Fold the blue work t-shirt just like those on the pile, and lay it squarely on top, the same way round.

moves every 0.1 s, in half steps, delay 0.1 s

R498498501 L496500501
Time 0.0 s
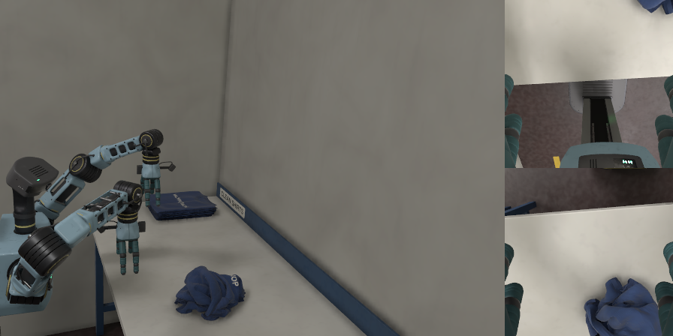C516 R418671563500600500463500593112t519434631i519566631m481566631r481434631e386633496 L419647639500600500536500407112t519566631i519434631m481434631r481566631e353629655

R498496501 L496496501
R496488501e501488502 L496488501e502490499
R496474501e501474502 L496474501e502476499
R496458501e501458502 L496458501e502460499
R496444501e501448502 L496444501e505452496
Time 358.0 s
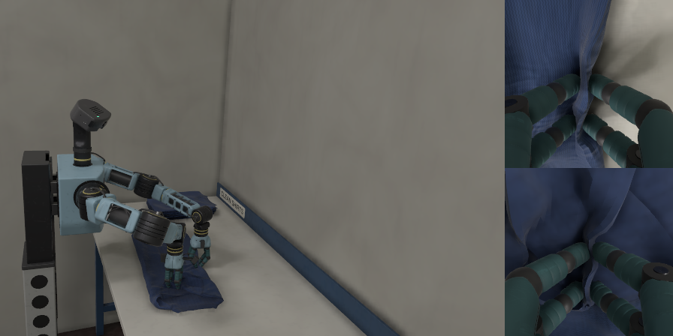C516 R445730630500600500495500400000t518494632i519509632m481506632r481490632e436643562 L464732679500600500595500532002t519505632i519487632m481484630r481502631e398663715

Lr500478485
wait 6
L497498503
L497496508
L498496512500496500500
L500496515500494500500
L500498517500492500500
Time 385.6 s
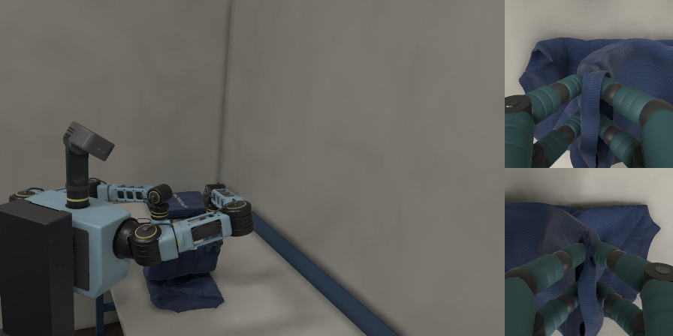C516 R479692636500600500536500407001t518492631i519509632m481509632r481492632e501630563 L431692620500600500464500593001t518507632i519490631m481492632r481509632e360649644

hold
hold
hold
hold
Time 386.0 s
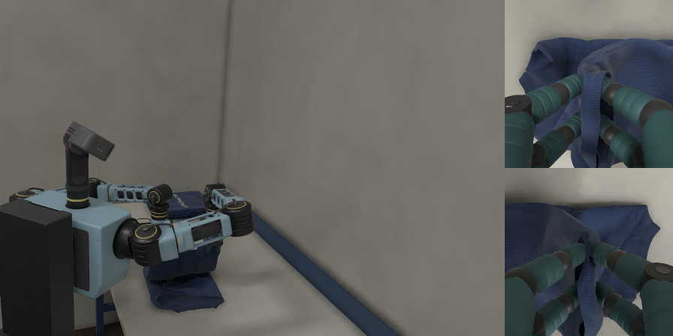C516 R479692636500600500536500407001t518492631i519509632m481509632r481492632e501630563 L431692620500600500464500593001t518507632i519490631m481492632r481509632e360649644

hold
hold
hold
hold
R500512489 L500512489
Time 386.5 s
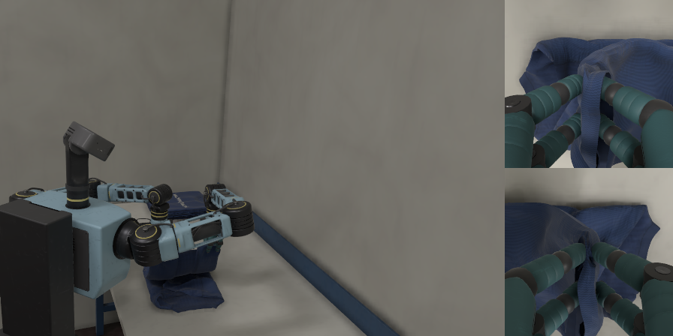C516 R479692636500600500536500407001t518492631i519509632m481509632r481492632e501630563 L431692620500600500464500593001t518507632i519490631m481492632r481509632e360649644

R505526481 L505526481
R509538473 L507538474
R510540470 L508540471
R510542470 L508542471
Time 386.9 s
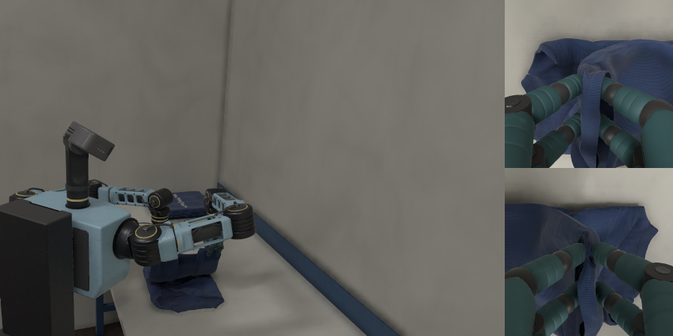C516 R480696633500600500536500407001t518492631i519509632m481509632r481492632e502631561 L432696617500600500464500593001t518507632i519490631m481492632r481509632e361651643

R510542470 L508542471
R510542470 L508542471
R510542470 L508542471
R509542473 L509542473
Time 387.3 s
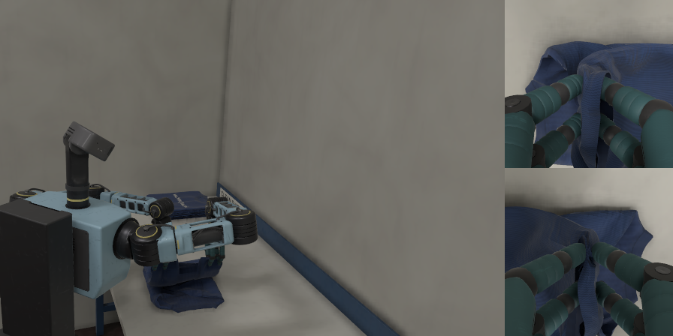C516 R482703629500600500536500407001t518492631i519509632m481509632r481492632e504634557 L434703613500600500464500593001t518507632i519490631m481492632r481509632e363654641

R508542476 L506542476
R506542478 L505542479
R507542480 L505542479
R507542480 L505542481
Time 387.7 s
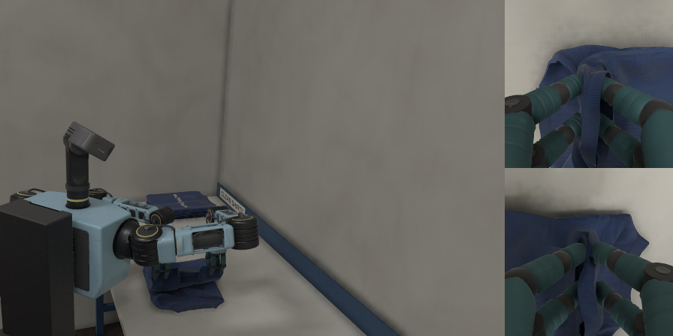C516 R484710625500600500536500407001t518492631i519509632m481509632r481492632e505637554 L436710609500600500464500593001t518507632i519490631m481492632r481509632e365657640

R507542480 L505544479
R506544478 L505542479
R505542481 L503542480
R504540483 L502540484
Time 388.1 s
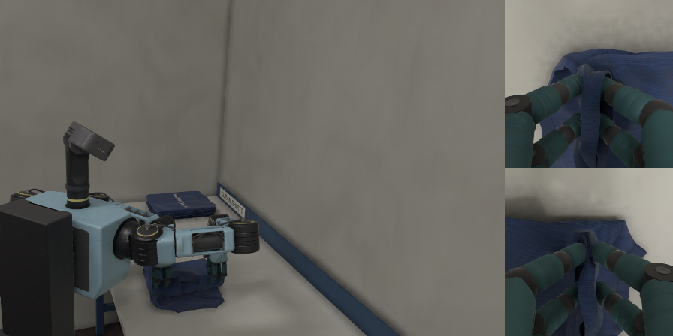C516 R486717622500600500536500407001t518492631i519509632m481509632r481492632e506639552 L437717606500600500464500593001t518507632i519490631m481492632r481509632e367660638

R501536487 L501536487
R502532488 L500534489
R501532491e500504500 L500532489
R501530491 L501532491
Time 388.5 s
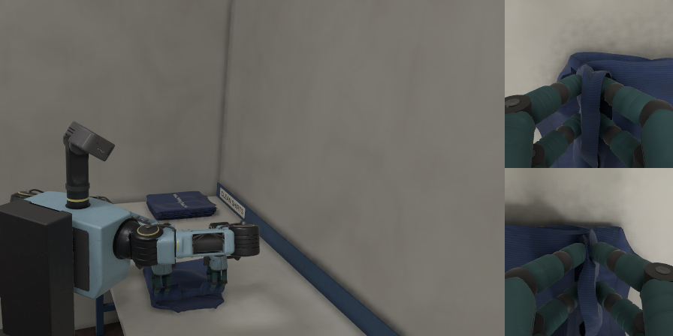C516 R486723620500600500536500407001t518492631i519509632m481509632r481492632e507641551 L438723604500600500464500593001t518507632i519490631m481492632r481509632e368663636

R501530491 L500530494
R500520494 L500522494
hold
hold
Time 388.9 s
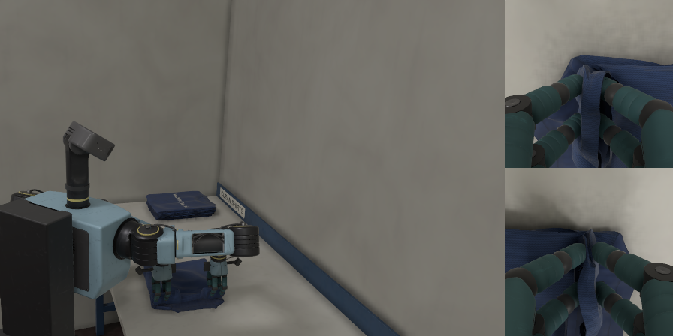C516 R487728619500600500536500407001t518492631i519509632m481509632r481492632e506642551 L438727603500600500464500593001t518507632i519490631m481492632r481509632e369665635

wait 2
Rt500519489i500471482m500470481r500528482 Lt500481489i500528483m500530481r500472482
R499498498t500503496i500489493m500489493r500510493 L498498501t500497496i500510494m500511493r500490493
R499496498t500485500i500512499m500513499r500487499 Lt500516499i500488499m500487498r500513498
R499494498t500479500i500521499m500521499r500479499 L497496499t501522500i500480500m500478499r500521499
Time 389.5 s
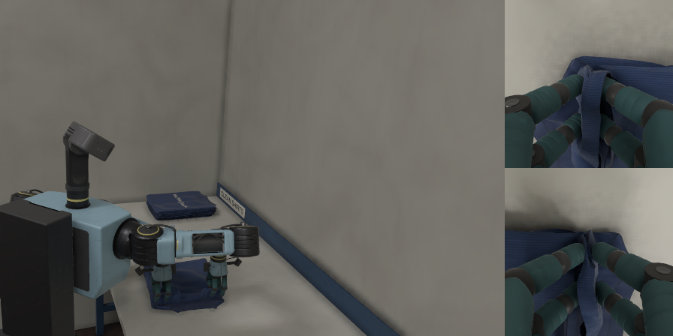C516 R487728619500600500536500407003t518490630i519509631m481509631r481491631e506642551 L438728603500600500464500593002t518509631i519490630m481492631r481509631e369665635

R499494498t500478500i500524500m500524499r500476500 L497496499t501523500i500476501m500475500r500524500
R499494498t500489500i500515500m500515500r500485500 Lt500512500i500486500m500484500r500515500
R497496499497500499500i500505500m500506500r500494500 L497496499497500499500t500503500i500495500m500494500r500505500
R497496499495500498500t500501500m500500501 L498496501495500498500
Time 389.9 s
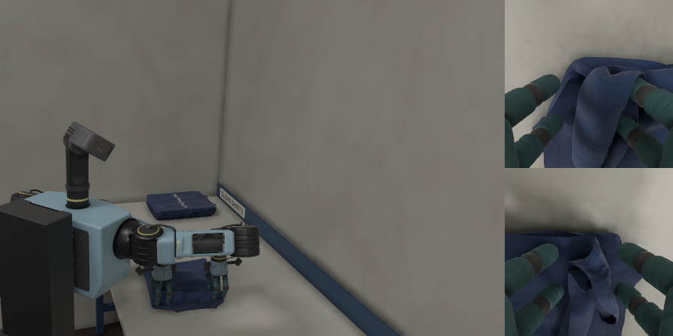C516 R487727619500600500536500407045t518469631i519531631m481531631r481469631e507642551 L438727603500600500464500593046t519531631i519470631m481469631r481531631e369665635

R496496501492500497500t500502500i500496500m500496500r500504500 L496496501492500497500t500498500i500504500m500505500r500496500
R496496501491500495500t500506499i500491498m500490498r500510498 L496496501491500495500t500494499i500510498m500511498r500490498
R497496503490500495500t501500500i500500501m500500499r500501500 L496498501491500495500t500492498i500514497m500514497r500487497
R496496501490500497500t500499500m500503500r500498500 L498498501491500495500t500494499i500509498m500509498r500491498
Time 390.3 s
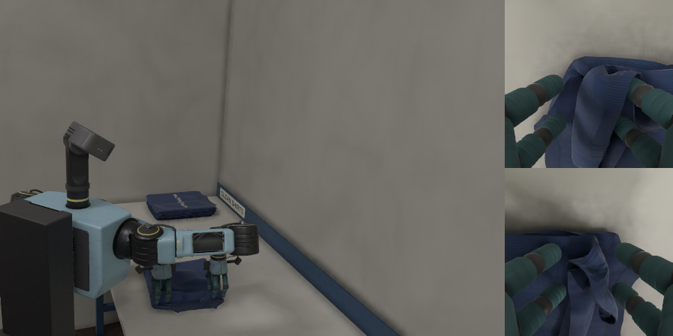C516 R487727619502600496536495407037t518473630i519526630m481526630r481474630e506642553 L438727603502600496464505593036t519527630i519475630m481475630r481525630e367665636

R496496501490500497500i500505501m500505501r500495501 L498498501490500497500t500497500i500504500m500504500r500496500
R498496501492500497500 L496498501490500497500i500500501m500500501r500500501
R496496501491500495500 L496498501490500497500t500500501i500499502r500501502
R496498501491500495500 L496498500492500497500i500498501m500498501r500502501
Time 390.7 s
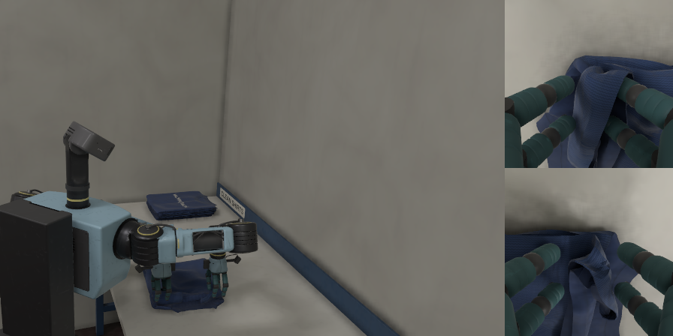C516 R487726619503599491536490407043t518471631i519530631m481530631r481470631e505642556 L438727603503600491464510593026t519523630i519481629m481481629r481519629e365666636

L497498499494500496500r500501501
hold
R497498499 Li500499501r500501501
L497498499
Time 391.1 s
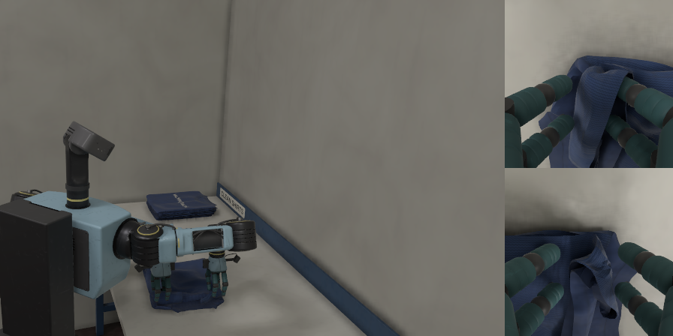C516 R487726619505599487536486408044t518471631i519530631m481530631r481470631e504642559 L438726603505599487464514592028t519523630i519479630m481480630r481521630e364667637

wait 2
Lm500499501
R497500499 L497500499
R499506496 L499504496
R499510496 L499506492
R498512494 L501508491
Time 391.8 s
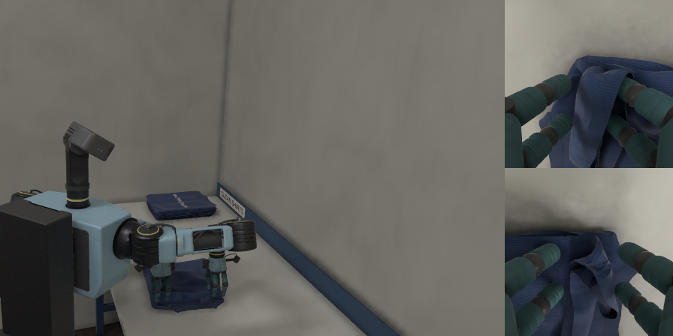C516 R487727619505599487536486408044t518471631i519530631m481530631r481470631e504642559 L438727603505599487464514592028t519523630i519479631m481479631r481521631e363667637

R499510492 L502506488
R503506486 L504504483
R505502481 L505502479
R506500478 L506502476
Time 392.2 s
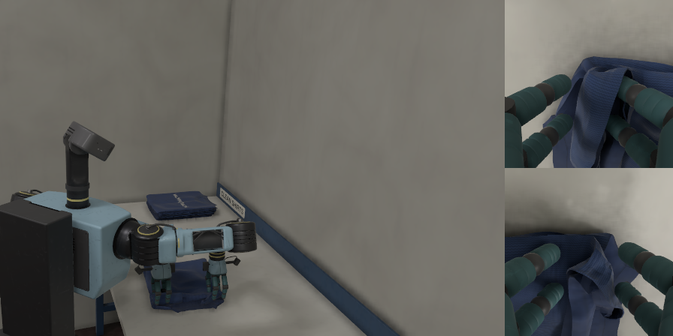C516 R487729618505599487536486408044t518470631i519530631m481530631r481470631e504642558 L439728601505599487464514592028t519523630i519479631m481479631r481521631e364668636

R506500476 L506502476
R506500476 L506502478
R506498476 L506502478
R506498476 L506502478
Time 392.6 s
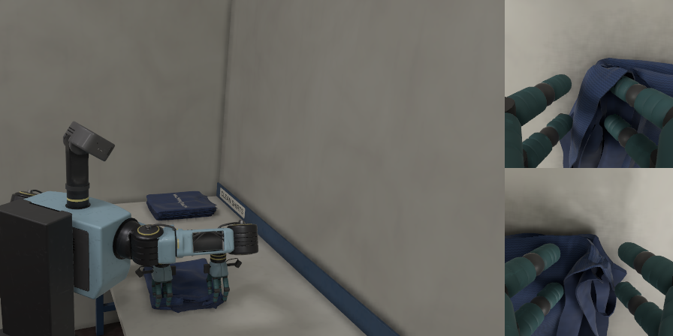C516 R488729614505599488536486408044t518470631i519530631m481530631r481470631e505642555 L440728598505599487464514592028t519523630i519479631m481479631r481521631e367668635

R508498476 L506500476
R508500476 L506500478
R508500477 L506500478
R506500476 L506502478
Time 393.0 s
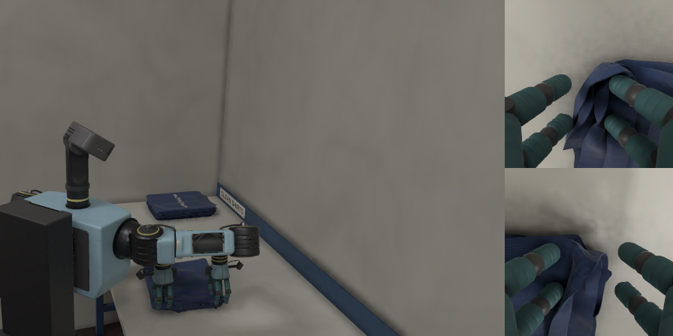C516 R490729611505599488536486408044t518470631i519530631m481530631r481470631e507642551 L442728594505599487464514592028t519523630i519479631m481479631r481521631e369669633

R505498481 L503502481
R501498487 L501500487
hold
hold
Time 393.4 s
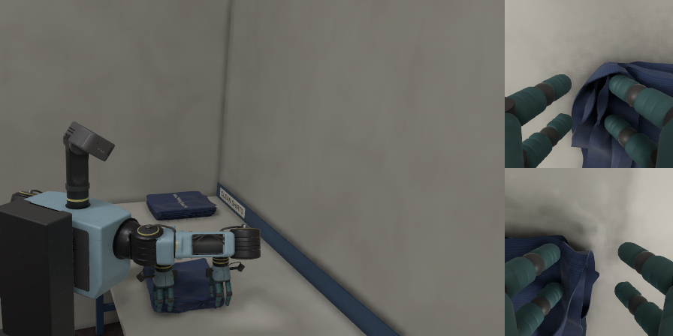C516 R491729608505599487536486408044t518470631i519530631m481530631r481470631e507643548 L443729592505599488464513592028t519523631i519479631m481479631r481522631e371669632

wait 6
R500500496t500497500i500503500m500503500r500497500 L500500494t500501501i500499500m500499500r500501500
R503500490 L503502490t500504501i500495500m500495500r500505500
R505502485 L503504486t500508500i500490500m500491500r500509500
R504502483 L504504483t500508500i500489500m500490500r500510500
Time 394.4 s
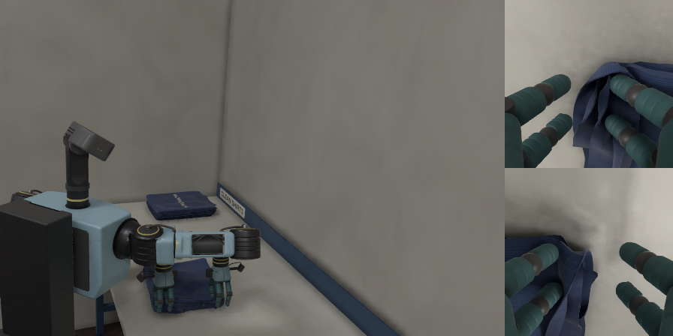C516 R491729607505599487536486408047t518468631i519532631m481532631r481468631e507643547 L443729591505599487464514592031t519525631i519478631m481477631r481523631e371669631

R504502483 L504504483t500507500m500492500r500509500
R504500483 L504504483t500505500r500505500
R503500481 L503504481r500502500
R505500479 L505502481
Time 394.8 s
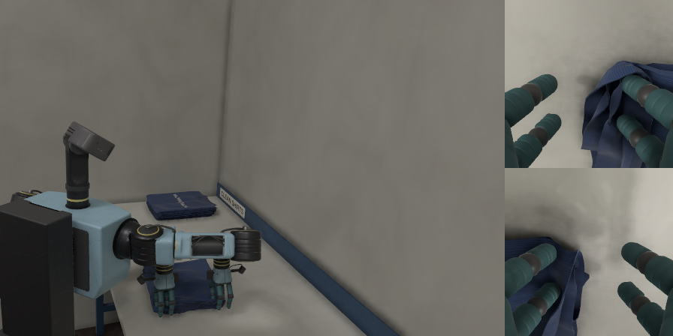C516 R492730605505599487536486408049t518468631i519533631m481533631r481467631e508643545 L444730589505599487464514592050t519534631i519468631m481468631r481533631e373670630

R506500478 L506502478
R508500476 L506500478
R508500476 L506500478t500498500i500504500m500504500r500496500
R508500476 L506500478t500494499i500510498m500510498r500490498
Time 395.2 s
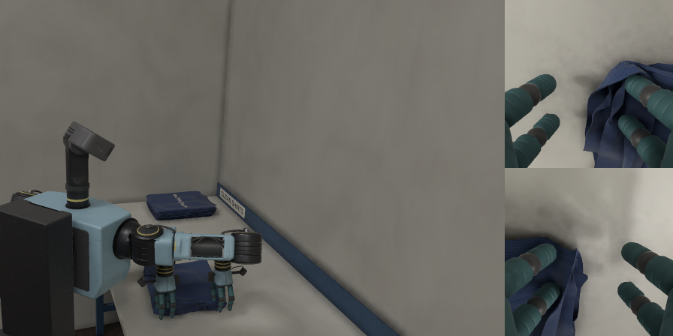C516 R494730602505599487536486408049t518468631i519533631m481533631r481467631e508643541 L445730586505599487464514592052t519535631i519467631m481467631r481534631e374670628

R508500476 L506500478t500492499i500512498m500512498r500488498
R508500476 L506502478
R508500476r500501500 L505500479t500496500i500504500m500504500r500496500
R506498476 L505498479
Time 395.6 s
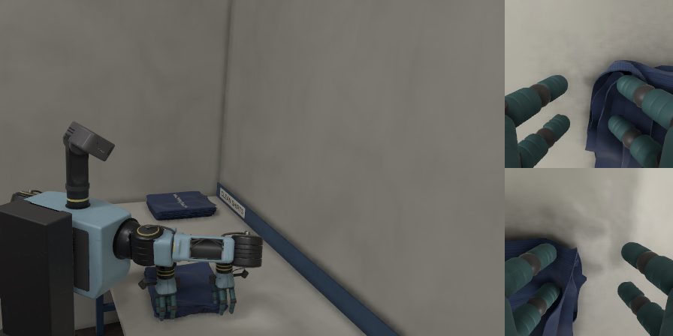C516 R495730598505599487536486408049t518468631i519533631m481533631r481466631e509643537 L446730582505599487464514592035t519528630i519477629m481477630r481523630e376670626

R503488481 L505488485t500498500
R500478489 L506476493r500500501
R496468495 L506466500i500499501m500499501
R493464498 L506462504r500501501
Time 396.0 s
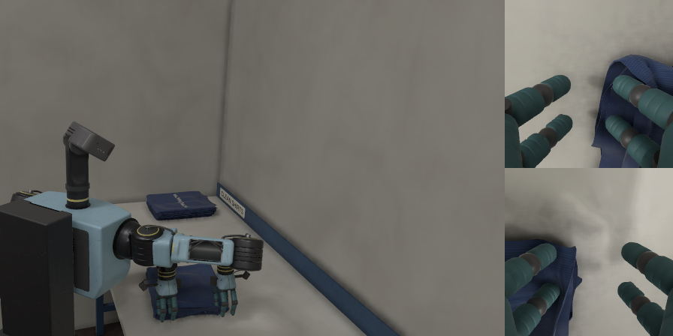C516 R496729595505599488536487408049t518468631i519533631m481533631r481467631e509644533 L448729580505599487464514592032t519526630i519478630m481478630r481523630e378670624

R488462513503500503500 L505462517505500502500t500507501i500489501m500489501r500511501
R482458526508500503500 L504460531509500505500
R479458539513500506500 L502458542513500506500
R476458542516500507500e498486512 L499458548515500505500r500504500
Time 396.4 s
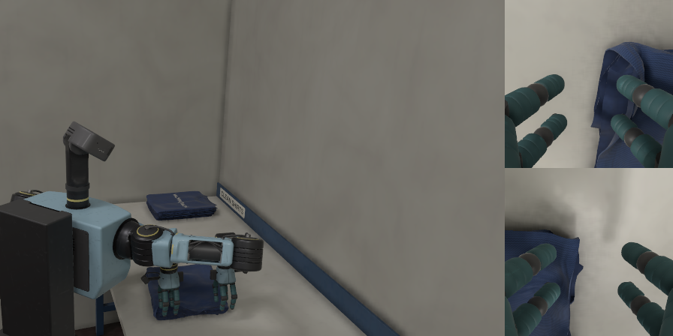C516 R495723597504599489536488408049t518468631i519533631m481533631r481467631e509643532 L449723582504599489464512593043t519530631i519471631m481471631r481529631e379667625

R475456546516500507500 L500456549516500507500t500501500
R476458542515500505500 L499460548516500507500
R484470530510500505500 L501470534
hold
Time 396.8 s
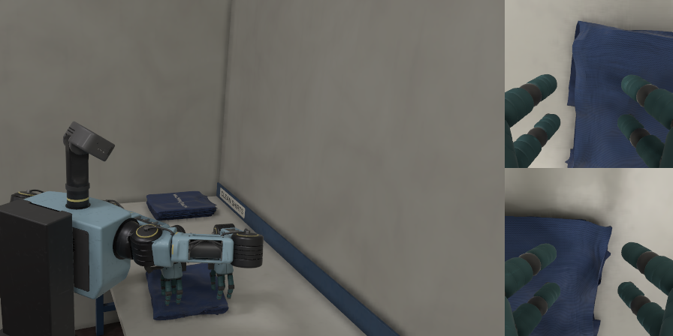C516 R491716604501600497536497407049t518468631i519533631m481533631r481467631e509640534 L449716590501600497464503593049t519533631i519468631m481468631r481533631e380661626

R496492506
R496496501
L496498500
hold
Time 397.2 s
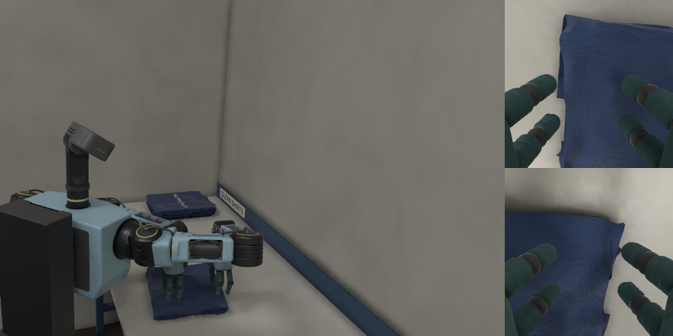C516 R490714606500600500536500407049t518468631i519533631m481533631r481467631e509640534 L449714593500600500464500593049t519533631i519467631m481468631r481533631e381660626

hold
R497496499 L497496499
R497484499e500484500 L497484499e501486497
R497466499e500466500 L497466499e501470497
